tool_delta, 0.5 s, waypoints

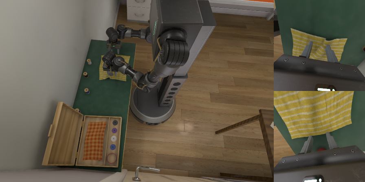R -153 1097 871, 1 100 1, -100 1 6, 45. L -161 1097 653, 0 100 -1, -100 0 9, 45. Base. Camera 1155, 3 91 42, 100 -3 0

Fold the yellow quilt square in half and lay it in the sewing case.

R504501547499499499500 L500502547500499494500 B500500500
